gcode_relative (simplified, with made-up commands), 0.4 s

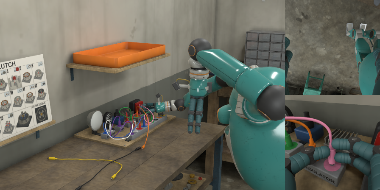R 668 -494 66, 96 24 -14, 25 -97 4, 3, tips 0 -12 130, 12 7 131, -12 9 131. L 231 372 325, 0 0 -100, 0 -100 0, 126, tips 0 75 145, 12 -74 147, -12 -74 147. Base. Camera 77 1616 752, 25 -93 -26, -97 -26 0

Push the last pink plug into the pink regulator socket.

T1 G91 G1 X-0.4 Y0.8 Z-3.3 A-0.3 B0.0 C0.1 S0.0
